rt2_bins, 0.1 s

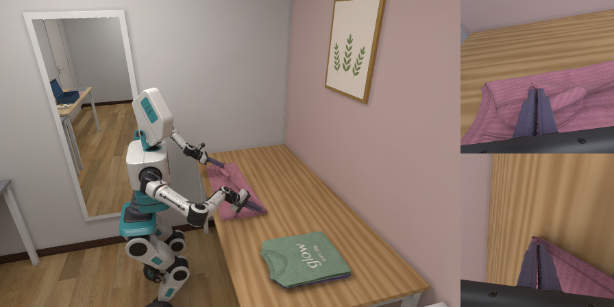R 627 -226 31, 82 1 -57, -57 0 -82, 4. L 503 270 91, 85 0 -53, 0 -100 0, 4. Base. Camera 174 -1545 1050, 19 88 -43, 97 -23 -3

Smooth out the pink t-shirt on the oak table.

0 128 128 128 128 128 128 252 134 128 134 128 131 128 251 128 128 128
